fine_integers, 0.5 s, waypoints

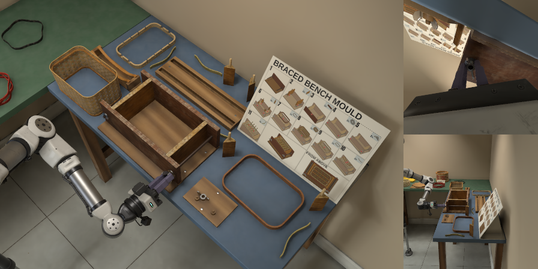R 743 -37 67, 97 26 1, -21 79 -58, 19. Base. Camera 518 -620 1264, 28 46 -84, 85 -53 -1
74308,-3729,6727,-6651,14233,-2790,1890,0,0,0

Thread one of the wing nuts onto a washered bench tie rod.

73927,-3964,6727,-6116,14515,-2183,0,29,7,0
